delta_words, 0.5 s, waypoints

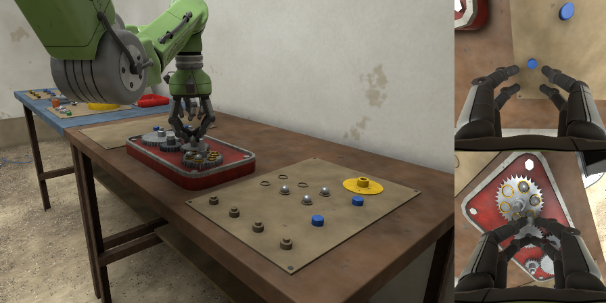R -82 217 754, 0 100 0, -99 0 -12, 11, tips 18 -13 147, 18 15 147, -18 7 144, -18 -7 144. L -125 250 1114, 0 100 0, -62 0 78, 36, tips 19 26 147, 18 -26 146, -18 -26 147, -18 25 147. Base. Camera 1082, 0 32 95, 100 1 0

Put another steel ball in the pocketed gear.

R right 1 down 20 near 1 close 11t500507497i500490496m500499499r500501499 L right 0 open 1t500500500i500500501m500500500r500500500 B500500500
